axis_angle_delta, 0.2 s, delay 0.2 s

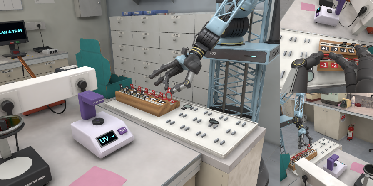R 661 -30 111, 72 -24 -65, -15 -97 20, 13, tips 0 -20 175, 30 97 176, 0 17 177, -30 96 176. Camera 1427 468 430, -70 -62 -35, -65 76 -5

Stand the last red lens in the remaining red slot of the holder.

position: 0.0 -0.1 -1.8; rotation: -0.98 0.19 0.01 2.4; gripper: 0.0; thumb: 0.0 0.7 -0.3; index: 0.0 0.0 0.0; middle: 0.0 -1.0 -0.4; ring: 0.0 0.0 0.0
